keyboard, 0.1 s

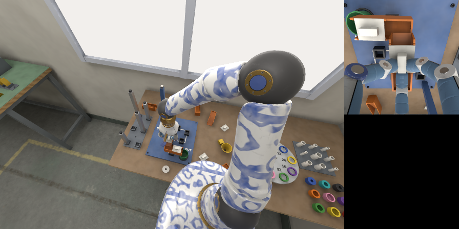R -13 657 319, 2 100 5, -72 -2 69, 9, tips 0 -13 145, 12 8 145, -9 6 145. Base. Camera 814, 0 82 57, 100 0 0

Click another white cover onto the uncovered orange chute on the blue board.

> r3 k1 x9
